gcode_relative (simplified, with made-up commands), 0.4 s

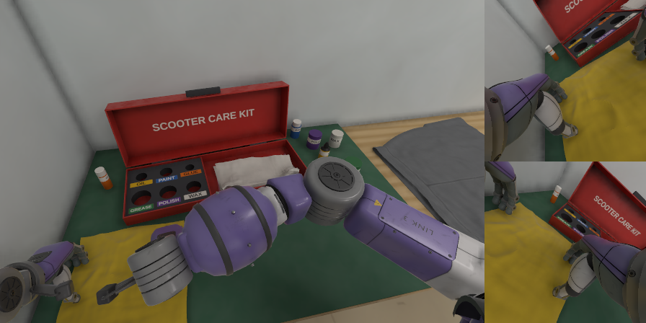R 569 127 25, 0 0 -100, 93 -37 0, 62, tips 15 8 124, 21 85 125, 4 86 125, -12 86 122. L 662 294 25, 1 0 -100, -93 37 -1, 62, tips 15 -8 125, 21 -85 125, 4 -85 126, -12 -86 122. Base. Camera 286 158 550, 57 -47 -68, -63 -78 0

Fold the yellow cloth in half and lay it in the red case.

T1 G91 G1 X0.2 Y0.2 Z-2.6 A0.0 B0.0 C0.0 S62.3
T2 G91 G1 X0.1 Y0.3 Z-2.3 A0.0 B0.0 C0.0 S62.7
